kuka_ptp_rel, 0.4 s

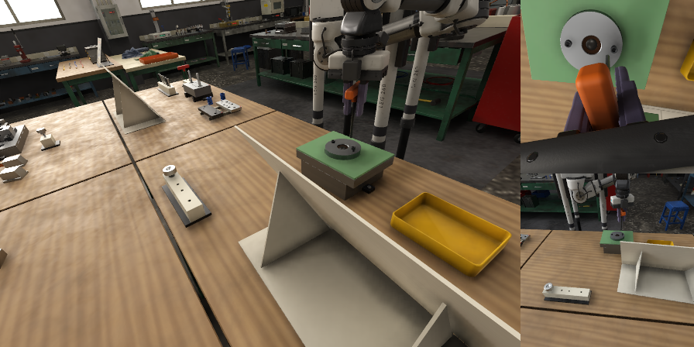R joints -105 104 72 118 -111 -99 -29, 530 274 200, 0 1 -100, -22 98 1, 17. Torso joints 627. Base. Camera 1045 574 429, -49 -66 -56, -75 65 -11

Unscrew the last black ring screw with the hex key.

PTP_REL {A1 0.26, A2 0.12, A3 -1.35, A4 1.03, A5 -1.19, A6 -0.48, A7 38.72}
GRIP(0.5)
SET_torso({t1 -1.5})
